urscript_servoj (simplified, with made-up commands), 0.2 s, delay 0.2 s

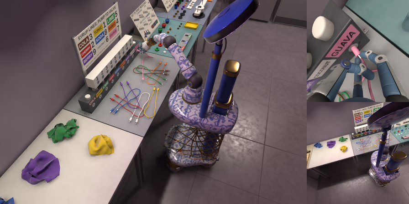R joints 26 52 -21 74 73 35 81, 681 -378 914, 68 -10 -72, -72 -22 -65, 19, tips 0 28 102, 11 8 147, -9 5 146. Torso joints 497. Base. Camera -142 1227 2169, 27 -62 -74, -92 -38 -1
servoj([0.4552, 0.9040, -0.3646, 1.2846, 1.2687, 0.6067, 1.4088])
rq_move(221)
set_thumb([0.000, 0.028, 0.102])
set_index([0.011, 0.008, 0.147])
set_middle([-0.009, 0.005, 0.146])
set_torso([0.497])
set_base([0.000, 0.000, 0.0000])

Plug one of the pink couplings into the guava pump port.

servoj([0.4563, 0.9014, -0.3659, 1.2894, 1.2667, 0.6085, 1.4088])
rq_move(205)
set_thumb([0.000, 0.028, 0.100])
set_index([0.016, 0.011, 0.147])
set_middle([-0.017, 0.011, 0.145])
set_base([-0.001, 0.000, -0.0016])
